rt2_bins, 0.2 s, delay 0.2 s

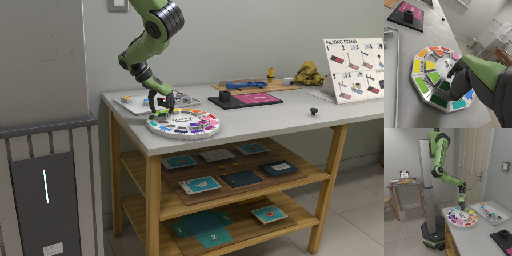R 153 -463 53, 5 -6 -100, -57 -82 2, 28, tips 15 17 124, 15 76 126, 7 44 73, -10 40 65. Base. Camera -940 90 488, 78 -49 -38, -51 -86 6

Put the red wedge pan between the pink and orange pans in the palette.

0 159 112 130 128 127 153 181 128 128 128 128 128 128 128 128 128 128 128 128 128 128 128
